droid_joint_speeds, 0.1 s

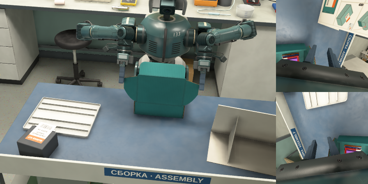R joints 114 39 -88 91 -94 91 -40, 557 -188 196, 47 -3 -88, -88 -4 -46, 34. L joints 128 34 -110 89 -81 76 -43, 567 169 197, 48 -1 -88, 87 -9 48, 34. Torso joints 263. Base. Camera 1801 -38 1013, -82 -5 -57, -8 100 3

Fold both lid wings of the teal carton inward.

[0.04, 0.03, 0.04, 0.28, 0.05, 0.08, 0.24, 0.69, 0.08, 0.05, 0.03, 0.29, -0.01, 0.04, 0.24, 0.69, 0.000, 0.000, 0.000, 0.00]
